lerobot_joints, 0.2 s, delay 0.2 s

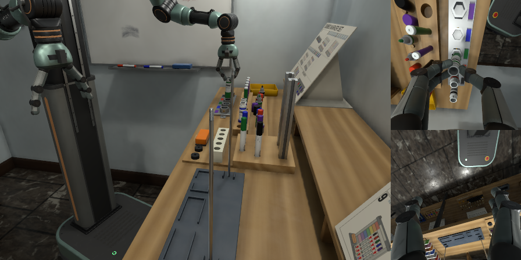R joints -31 2 134 1 -103 -89, 243 -240 998, 0 0 -100, 0 100 0, 126, tips 0 -75 146, 12 74 147, -12 74 147. L joints -6 39 90 39 -81 19, 392 463 934, 3 1 -100, -94 -33 -3, 11, tips 0 13 145, 12 -14 146, -12 -16 146. Torso joints 930. Base. Camera 895 -613 1201, -49 77 -41, 85 53 -2
{"right_j1.pos": -31.5, "right_j2.pos": 1.7, "right_j3.pos": 134.4, "right_j4.pos": 1.4, "right_j5.pos": -103.0, "right_j6.pos": -88.8, "right_grip.pos": 100, "right_thumb_x.pos": 0.0, "right_thumb_y.pos": -74.9, "right_thumb_z.pos": 145.6, "right_index_x.pos": 11.5, "right_index_y.pos": 73.6, "right_index_z.pos": 146.7, "right_middle_x.pos": -11.5, "right_middle_y.pos": 73.6, "right_middle_z.pos": 146.7, "left_j1.pos": -6.3, "left_j2.pos": 39.0, "left_j3.pos": 89.6, "left_j4.pos": 38.6, "left_j5.pos": -81.4, "left_j6.pos": 18.8, "left_grip.pos": 9, "left_thumb_x.pos": 0.0, "left_thumb_y.pos": 13.0, "left_thumb_z.pos": 144.9, "left_index_x.pos": 11.5, "left_index_y.pos": -13.7, "left_index_z.pos": 146.2, "left_middle_x.pos": -11.5, "left_middle_y.pos": -16.0, "left_middle_z.pos": 146.1, "t1.pos": 930.1, "forward.pos": 0.0, "left.pos": 0.0, "turn_left.pos": 0.0}

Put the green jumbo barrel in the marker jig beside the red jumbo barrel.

{"right_j1.pos": -31.5, "right_j2.pos": 1.7, "right_j3.pos": 134.5, "right_j4.pos": 1.4, "right_j5.pos": -103.0, "right_j6.pos": -88.8, "right_grip.pos": 100, "right_thumb_x.pos": 0.0, "right_thumb_y.pos": -74.9, "right_thumb_z.pos": 145.6, "right_index_x.pos": 11.5, "right_index_y.pos": 73.6, "right_index_z.pos": 146.8, "right_middle_x.pos": -11.5, "right_middle_y.pos": 73.6, "right_middle_z.pos": 146.8, "left_j1.pos": -6.2, "left_j2.pos": 38.7, "left_j3.pos": 89.0, "left_j4.pos": 38.2, "left_j5.pos": -81.1, "left_j6.pos": 19.2, "left_grip.pos": 0, "left_thumb_x.pos": 0.0, "left_thumb_y.pos": 2.5, "left_thumb_z.pos": 140.9, "left_index_x.pos": 11.5, "left_index_y.pos": -4.8, "left_index_z.pos": 143.0, "left_middle_x.pos": -11.5, "left_middle_y.pos": -6.9, "left_middle_z.pos": 143.0, "t1.pos": 930.1, "forward.pos": 0.0, "left.pos": 0.0, "turn_left.pos": 0.0}
